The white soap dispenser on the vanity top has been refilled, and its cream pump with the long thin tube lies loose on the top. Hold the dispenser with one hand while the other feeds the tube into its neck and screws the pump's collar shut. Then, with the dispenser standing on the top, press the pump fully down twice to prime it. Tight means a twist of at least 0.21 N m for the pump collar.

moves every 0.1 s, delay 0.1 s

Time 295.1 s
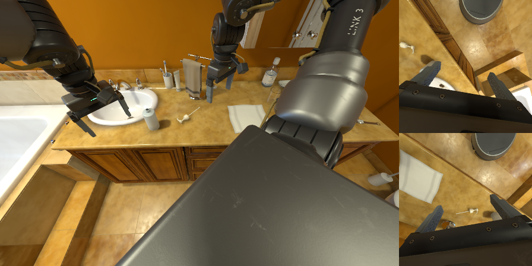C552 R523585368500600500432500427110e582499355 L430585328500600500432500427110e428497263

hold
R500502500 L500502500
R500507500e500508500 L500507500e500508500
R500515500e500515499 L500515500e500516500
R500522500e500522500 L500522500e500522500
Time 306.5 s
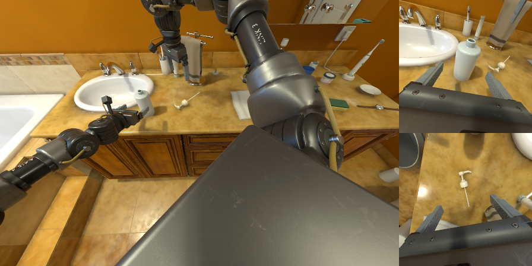C552 R479586409507600506432500574110e523511368 L429608376511533594599500488099e392571256

L506515526
L506517533
L506516534
R500501500500500500492 L504513531500499500500
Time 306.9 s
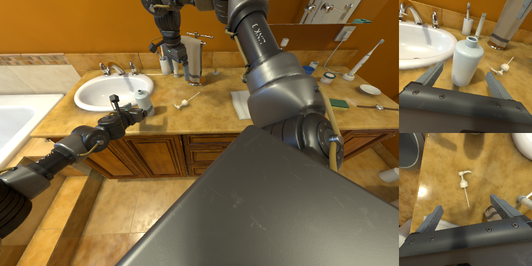C552 R479586409507600506432500574110e523511368 L431613386512533594599500488099e401574263

R501507499e502499500 L503509525
R502516498500500500473e503500501 L502506519500499500460
R503527498 L501503510500500500460
R503535499500500500476 L500499503500500500460
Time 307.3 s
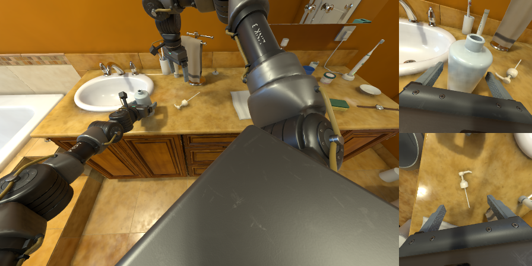C552 R479590409507600506432500574090e523511368 L432618397511534594599500488099e417577272

R503540499 L502491496500500500460
R502539499500500501489 L507482490500501500460
R502530498 L517478479500507500490
R502519498 L527483468500513500490
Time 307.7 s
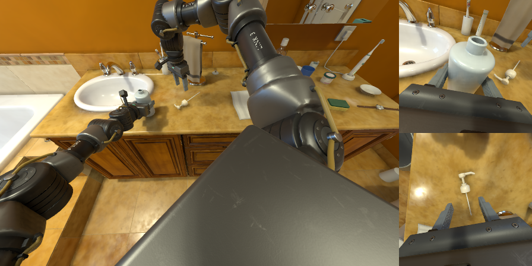C552 R481605408507600506432500574058e526518372 L434615396512534593599500488069e414575270

R501509498500500500500 L527497466501514500490
L523512472501512500500
L514517484
L507515492500503500500
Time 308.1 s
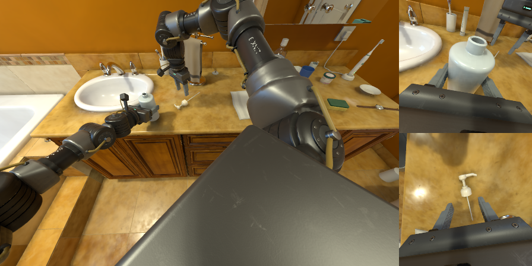C552 R481611408506600506433500574058e526522373 L443614384527534590596500471069e403574264

L502507498
R501499499
hold
hold
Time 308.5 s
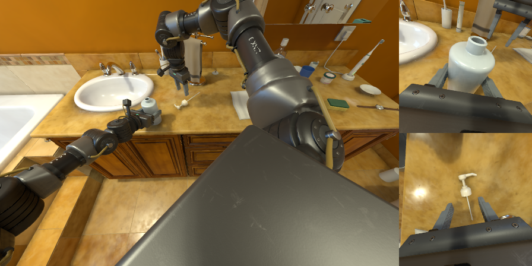C552 R481611408506600506433500574058e526522373 L445618382529533590595500469069e403576263

R501510501
R501521502
R502530502
R502532502e501524506
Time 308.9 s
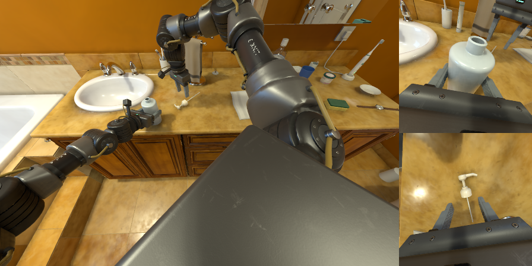C552 R481615409506600506433500574058e526524374 L445618382529533590595500469069e403576264

R502530501
R501526501
R501521501
R501518500501500500460
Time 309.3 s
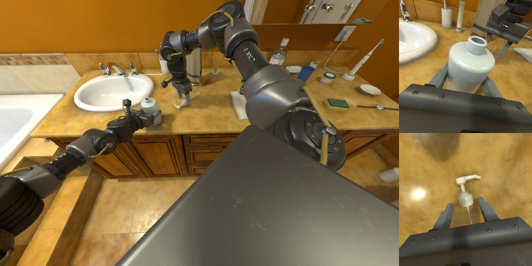C552 R482627410507600506433500574058e525533376 L445618382529534589595500469069e403576263

R500511500501500500460e502511502
R500504500500500500460
R500500500500500500460
R500500500500500500460
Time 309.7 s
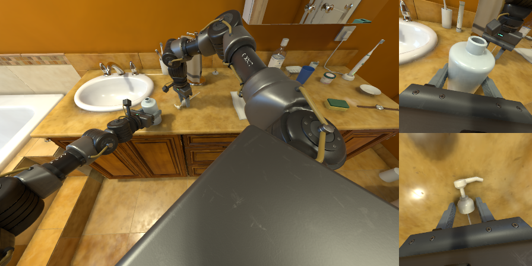C552 R482632410507600506433500574041e525537376 L445618382529534589595500469069e403576263

hold
R501498500
R501490500
R500480499500500501500
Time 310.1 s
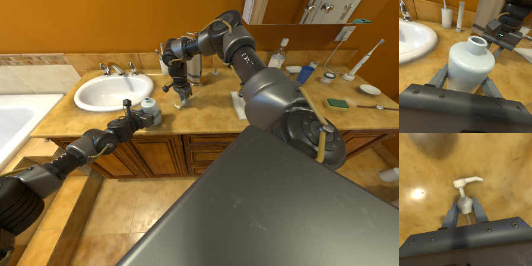C552 R483632410507600506433500574033e525537377 L445618382529534589595500469069e403576263

R499470494497500503500
R498463487494500506500
R496459474488500512500
R493456462482500518500
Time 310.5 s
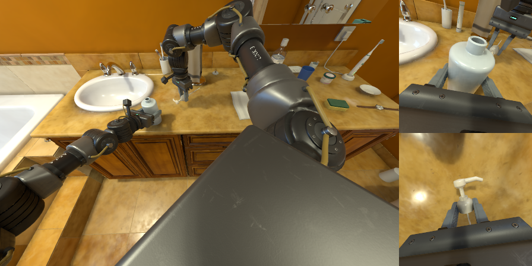C552 R482619406500600501433500574033e530531376 L445618382529534589595500469069e403576263

R489455456478500523500 L501501499
R484453455475499526500
R478452458473499528500
R473451462472499529500
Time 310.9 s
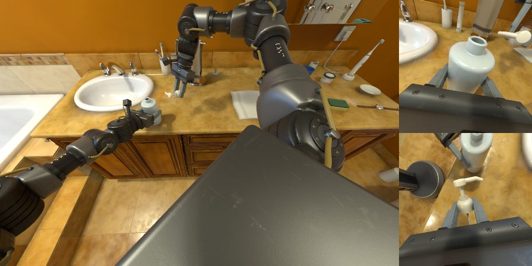C552 R476600389469590471432500573033e550529377 L445618382529533590595500469069e403576263

R468452469471500530500
R464453476471500531500
R459456484471500532500
R457458492472500531500
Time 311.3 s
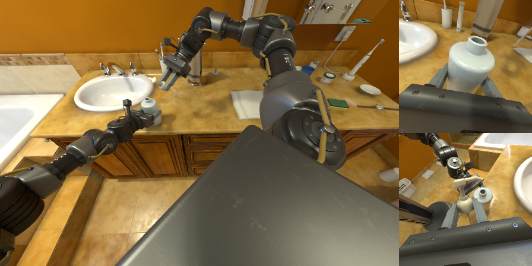C552 R463581377438553442432501573033e560538377 L445618382529534590595500469069e403576263

R457464499475500528500
R461471503478500524500
R471480505483501518500
R480487504488501512500
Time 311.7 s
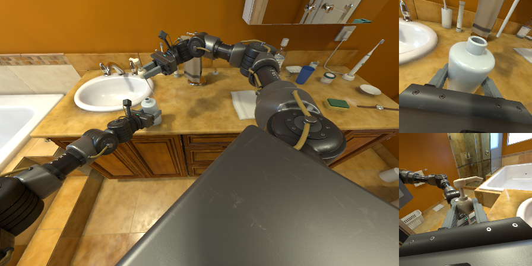C552 R446567376428507431431500572033e555556378 L445618382529534589595500469069e403576263

R489493503494501507500
hold
hold
hold
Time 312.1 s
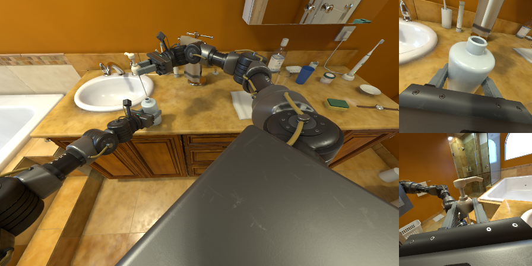C552 R443564377427496432432500573033e550563378 L445618382529534589595500469069e403576263

hold
R500509498
R500519496500500501500
R500529497
R500536498
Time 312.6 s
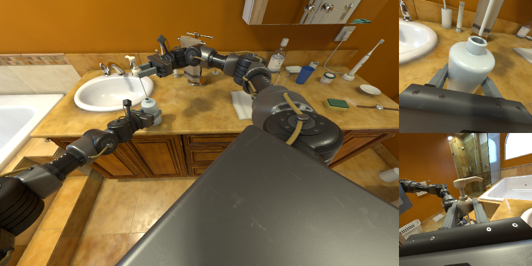C552 R443568377427496432432500573033e550565378 L445618382529534589595500469069e403576263

R500544499
R500549500
R500542500
R500529500
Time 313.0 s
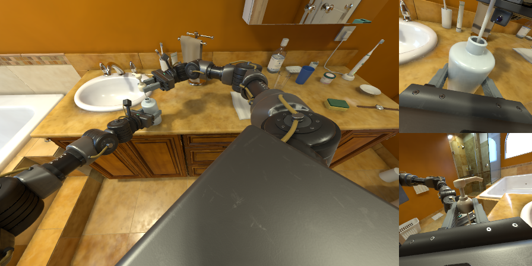C552 R443585376427495432432499573033e548572376 L445618382529534589595500469069e403576263

R500515499
hold
hold
hold
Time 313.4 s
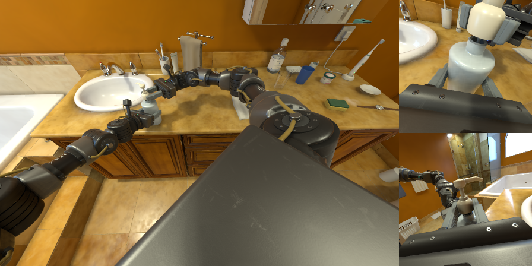C552 R443593376427495432432499573033e547575376 L445618382529534589595500469069e403576263

R500505501
R500510501
R500512500
R500511500
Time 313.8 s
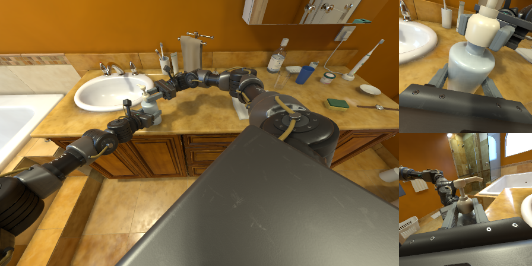C552 R443596376427495432432499573033e546576376 L445618382529534589595500469069e403576263

R499507500500505500500
R499503500500510500500
R499501501501518499500
R499501501501524499500
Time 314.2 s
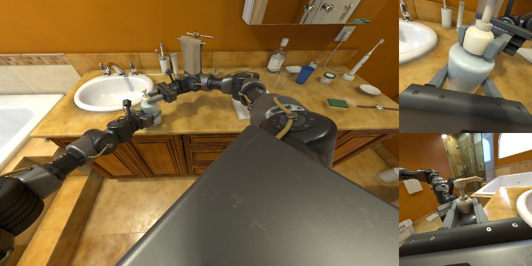C552 R442598377421495439439499579033e549579375 L445618382529534589595500469069e403576263

R499501502500529499500
R500501502500531500500
R500501503500532500500
R500501503500531499500
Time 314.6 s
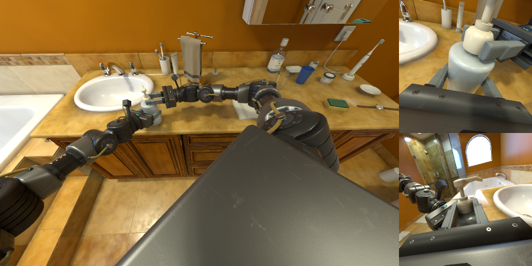C552 R442598377403495477477499597033e566585370 L445618382530533590595501469069e402576263

R500501503500529499500
R501501502500526499500e503512493
R502501502500520499500 L501501500499500500500
R502501501500514499540
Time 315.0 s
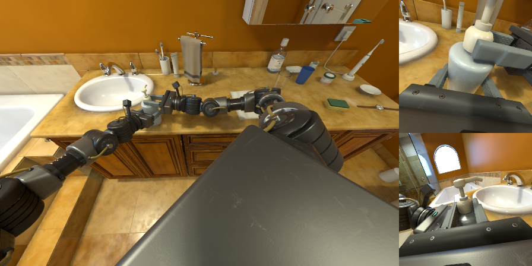C552 R442598378402495517517499599033e573590365 L445618382530533590595500468069e403577263

R501501501500507499540
R501501500500502499540
R501501500500500499540
R500500500500500499528
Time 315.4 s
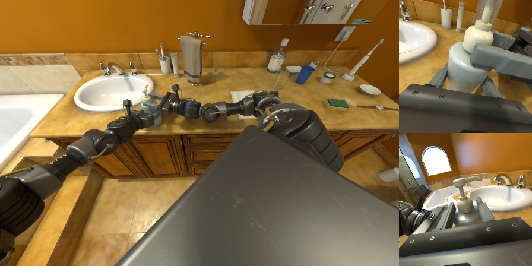C552 R442599378403495526526499597056e572593364 L445618382530533590595500469069e403577263

hold
hold
hold
R500500500500499500512
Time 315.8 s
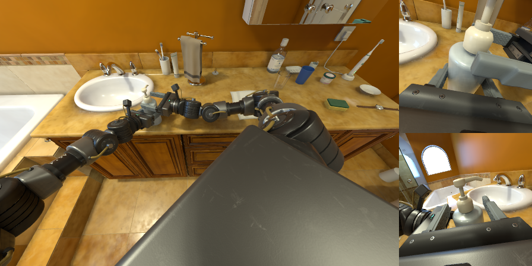C552 R442599378403496526526499597076e572593364 L445618382530533590595500469069e403577263

R499499499499495496500
R499499499499491491519
R499498499498484485500
R499499498498478479505
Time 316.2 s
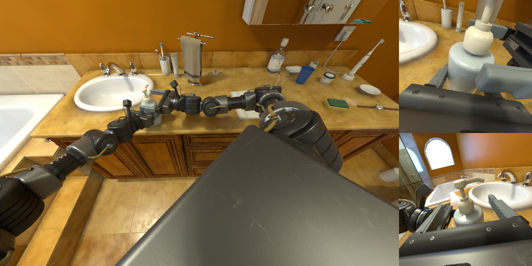C552 R442598378402504517517498599107e573589366 L445618382530533590595500469069e403577263

R500499499500473472500
R502500499503469466500
R503500499507466464500
R502500498511464463500
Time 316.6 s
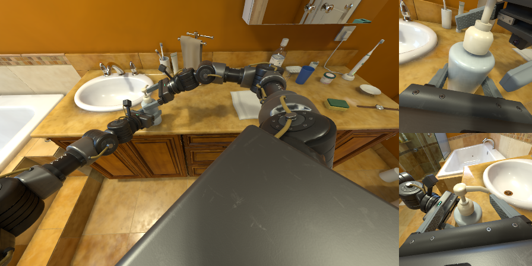C552 R442598378412543480477497597108e567571374 L445618382529533590595500469069e402577263

R502500497517463464500
R502499498523460465500
R502499498528460469500e401421482
R502500499530462474500e417423470
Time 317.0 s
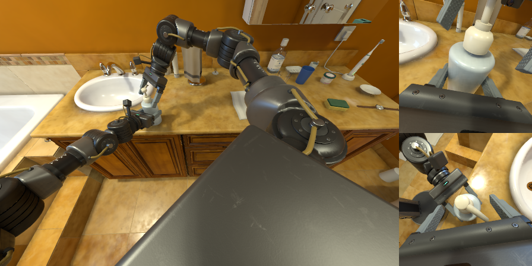C552 R443599377460583462430498571108e533547379 L445618382530533590595500469069e403577263

R503501502530467480466e440435467
R503501504527473485500e459449469
R502502503521479490460e474466477
R501502502515484494466
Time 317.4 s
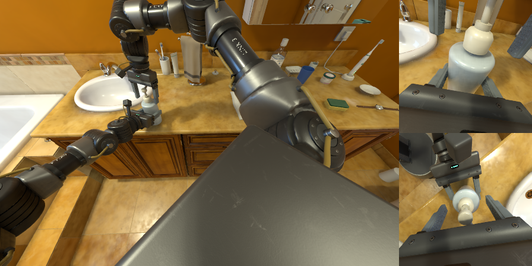C552 R444599378495599489406499533083e507521367 L445618382530533590595500469069e403577264

R500502501509490497500
hold
R500500500501499499500
hold
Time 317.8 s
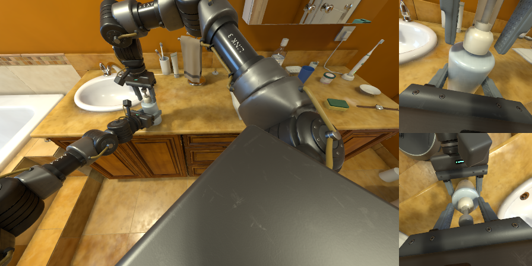C552 R444600378499600500402500522056e503516363 L445618382530533590595500469069e403577263

hold
R500500500500500500474
hold
hold
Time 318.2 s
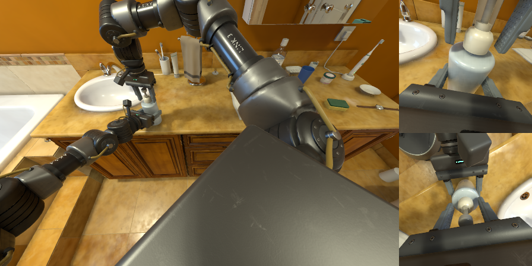C552 R444600378500600500402500522054e503516363 L445618382530533590595500469069e403577263

hold
hold
hold
R500500500500512500495e500495498
R500501500500533500500
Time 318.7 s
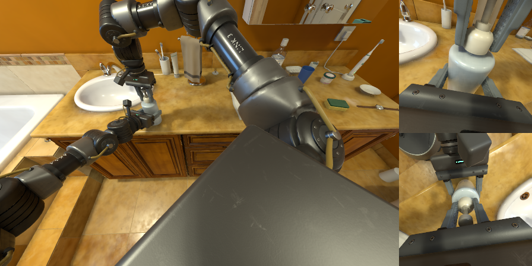C552 R444600378500600500402500522034e503516363 L445618382530533590595500469069e403577263

R500501500500549500500
R500501500500555500500e500503501
R500501500500556500500
R500501499500556500500e500498499
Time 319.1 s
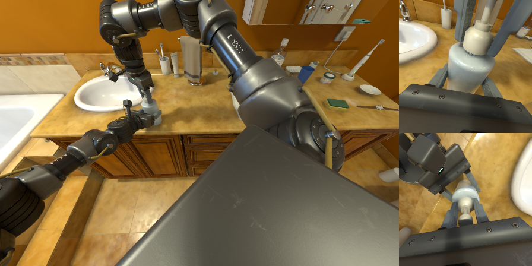C552 R444600378500600500432500573034e503516363 L445618382530533590595500469069e403577263

R501501499500556500500
R501501499500556500500e500499500
R501501499500556500500e500500500
R500501499499556500500e499499499
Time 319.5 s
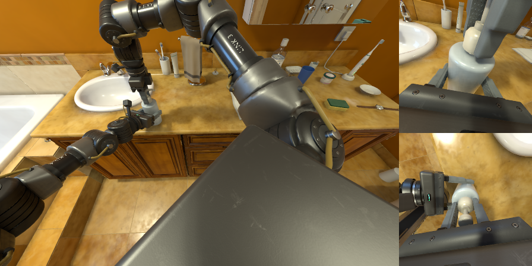C552 R444600378500600501505499600034e503516363 L446618382530533590595501468069e403577263

R500501499499556500500e499501500
R500501498499556500500e499501500
R500501498500556500500e499501500
R500501498499556500500e500502501
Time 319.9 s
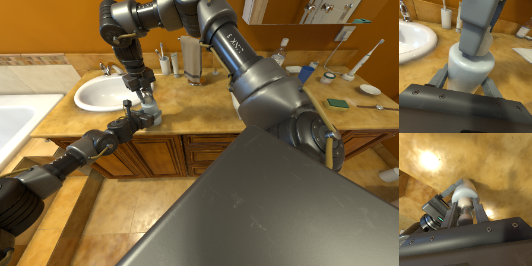C552 R444600378500600500574500567034e502516363 L445618382530533590595500469069e403577263

R500501498499556500500e500500500
R500501498499556500500
R500501497499556500500e500501500
R500501498499555500500e500500500
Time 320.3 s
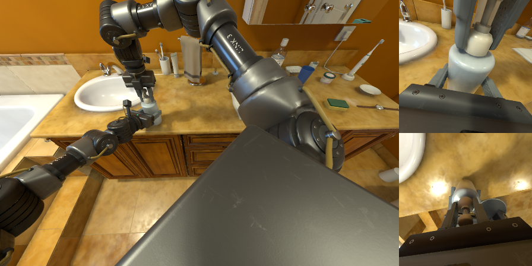C552 R444600378500600501600500493034e502517363 L445618382530533590595500469069e402577263

R499501498499555500500e500498499
R499501498499556500500
R499501498500555500500e500501500
R499501498500556501500e501499500
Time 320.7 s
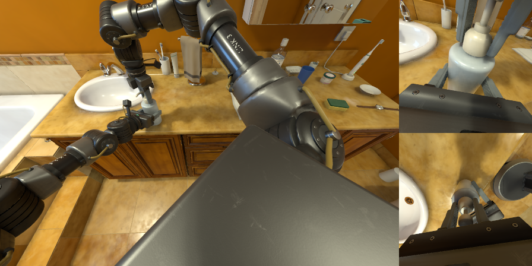C552 R444600378501600500565500424034e502517363 L445618382530533590595500469069e402577263

R499501498500556501500e501499500
R498501499499556501500e500501501
R498501499499556501500e500501501
R498501499500556501500e501503502
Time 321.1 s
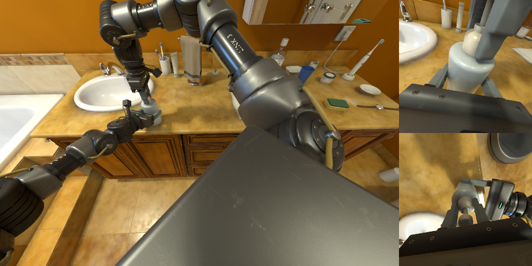C552 R444600378500600500491500400034e502516363 L445618382530533590595500469069e402577263

R498501499500556501500e501501501
R498501500500556501500
R499501500500544500500
R500501499499523500504
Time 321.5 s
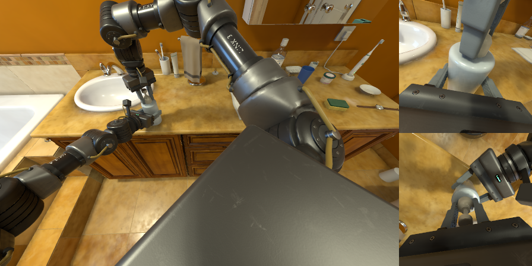C552 R444601378500600500423500437034e503517364 L445618382531533589595500468069e402576263

R499501499499508500500
hold
hold
hold
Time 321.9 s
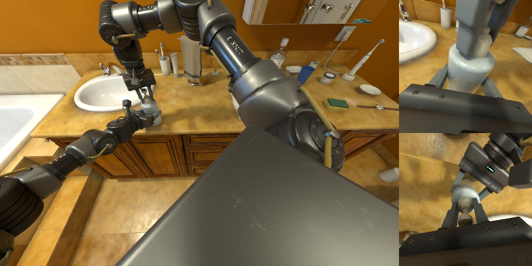C552 R444601378500600500411500453033e502519364 L445618382530533589595500468069e402576263

R500501500500501501506
hold
hold
R499501499499500500490
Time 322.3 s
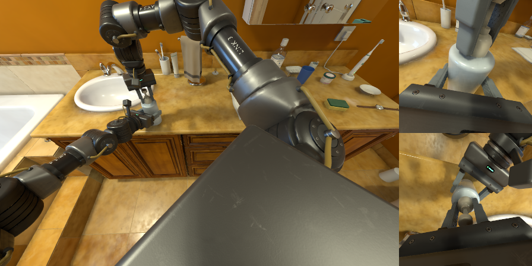C552 R444601378500600500411500454033e503519364 L445618382530533589595500468069e402576263

hold
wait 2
R499501499499501500500
R499501499499503500500
R499501499499506500500
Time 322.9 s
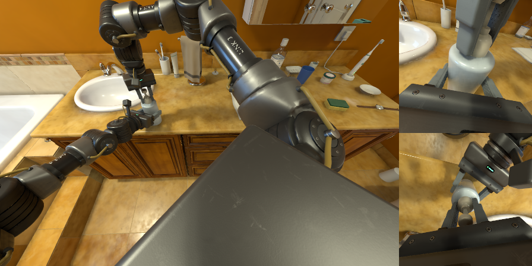C552 R444601378500600500411500454032e503519364 L445618382530533589595500468069e402576263

R499501500499509500500
R499501500500509500500
R500501501500507500500
R500501501
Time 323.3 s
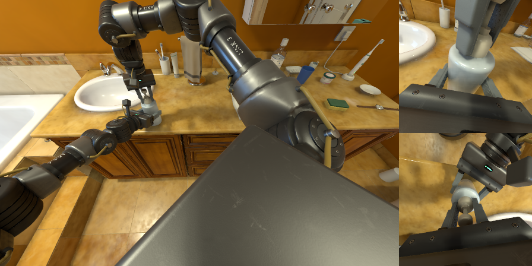C552 R444601377500600500408500460032e502519364 L445618382532534589594500466068e402576263

hold
hold
R500501501500503500515
hold
hold
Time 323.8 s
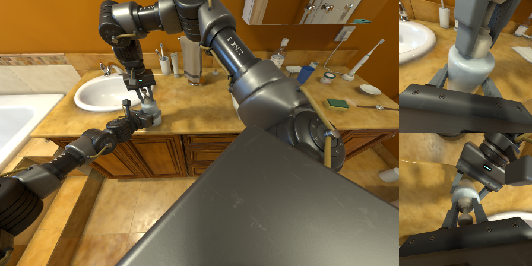C552 R444601378500600500408500461034e503519364 L445618382532534589594500466068e402576264

hold
hold
hold
R500495500e501493498
